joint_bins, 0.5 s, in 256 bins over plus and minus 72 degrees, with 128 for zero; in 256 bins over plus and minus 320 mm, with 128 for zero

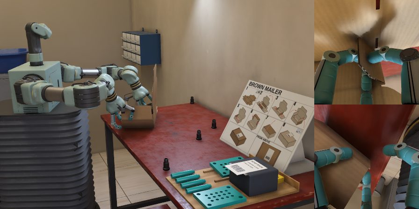R joints 94 39 -93 130 -130 80 73, 438 -60 55, 30 36 -89, -95 6 -30, 59, tips 0 -35 137, 34 20 141, -34 19 140. L joints 79 43 -77 112 -155 110 140, 555 210 29, 42 3 -91, -31 94 -11, 0, tips 0 11 128, 4 -4 133, -6 -4 132. Torso joints 181. Base. Camera 626 -1773 604, -1 96 -26, 100 0 -3

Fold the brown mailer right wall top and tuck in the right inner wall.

130 122 127 136 118 136 140 104 128 128 129 128 128 128 128 128 128 128 128 128 128 128 128 128 24 128 128 128 128 128 128 128 128 128 128 128 128 128
